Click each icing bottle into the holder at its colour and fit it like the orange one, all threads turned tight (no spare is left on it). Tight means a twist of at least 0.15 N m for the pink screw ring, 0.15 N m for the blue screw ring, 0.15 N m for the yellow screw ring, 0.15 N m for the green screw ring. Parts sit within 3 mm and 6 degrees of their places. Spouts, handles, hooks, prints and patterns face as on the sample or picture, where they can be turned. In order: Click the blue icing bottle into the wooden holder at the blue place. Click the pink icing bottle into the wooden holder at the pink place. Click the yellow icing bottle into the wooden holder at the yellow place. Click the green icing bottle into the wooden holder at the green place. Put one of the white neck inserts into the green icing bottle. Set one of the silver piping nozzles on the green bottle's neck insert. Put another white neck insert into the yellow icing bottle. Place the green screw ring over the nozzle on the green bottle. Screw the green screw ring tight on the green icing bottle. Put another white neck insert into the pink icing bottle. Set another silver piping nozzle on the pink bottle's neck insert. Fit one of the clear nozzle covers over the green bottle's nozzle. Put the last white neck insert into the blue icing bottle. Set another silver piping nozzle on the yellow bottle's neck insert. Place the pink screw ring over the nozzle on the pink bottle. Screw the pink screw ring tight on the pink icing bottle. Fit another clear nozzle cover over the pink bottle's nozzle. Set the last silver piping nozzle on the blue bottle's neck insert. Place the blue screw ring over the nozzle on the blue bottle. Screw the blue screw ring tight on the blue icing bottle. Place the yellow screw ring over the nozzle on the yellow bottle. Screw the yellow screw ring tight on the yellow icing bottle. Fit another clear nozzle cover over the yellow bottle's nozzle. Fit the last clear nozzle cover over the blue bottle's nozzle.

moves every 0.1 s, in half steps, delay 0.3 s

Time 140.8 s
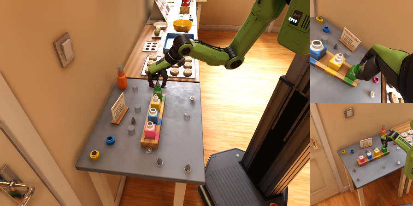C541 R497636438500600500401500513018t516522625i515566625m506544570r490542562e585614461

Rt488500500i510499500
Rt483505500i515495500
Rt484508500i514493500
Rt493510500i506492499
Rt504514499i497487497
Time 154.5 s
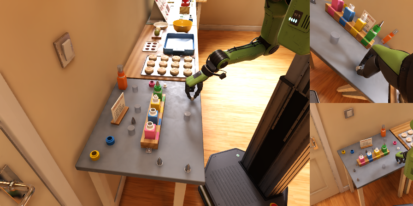C541 R541659445500600500400500495002t515535624i516559625m507544568r490540560e632606479

hold
R500492500t503514496m500501497r500501499
R500484500500502500500
R500468500500504500500
R501454498500504500500
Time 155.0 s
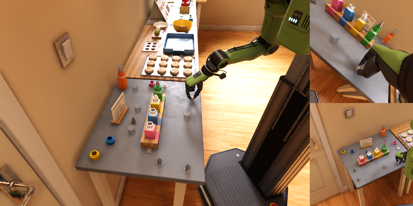C541 R541659445500600500400500495002t514535624i517559626m507544564r490542557e632606479

R501448498500506500500
R500450500500506500500
R498464499500504500500
R500478500500502500500t504514496r500501500
R500490500500502500500
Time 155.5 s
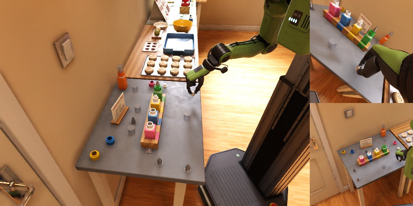C541 R541648445500600500400500499002t515535624i517559626m507545562r490542556e630605482

R500496500
hold
hold
B500500501
B500500508
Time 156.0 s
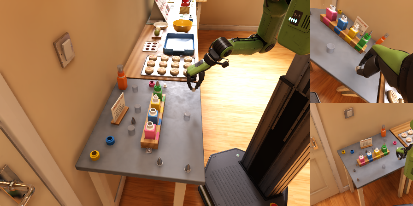C541 R541644445500600500400500501002t516535625i517559626m507545562r490543556e629605483

B500500523
B500500540
R499500497t504515495i501486495 B500500553
B500500563
R499500497 B500500569
B500500571
